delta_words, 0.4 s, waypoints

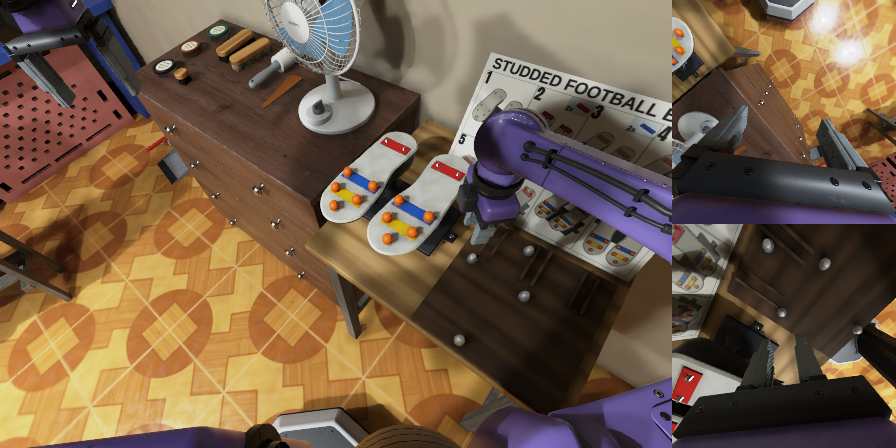R 184 546 334, -1 100 -1, 8 0 -100, 31. L -383 264 442, 0 100 0, -100 0 -10, 94. Base. Camera 681, -10 83 55, 99 13 0

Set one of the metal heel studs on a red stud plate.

R right 15 down 113 away 2 tipaway 1 ccw 11 L right 0 B500500500
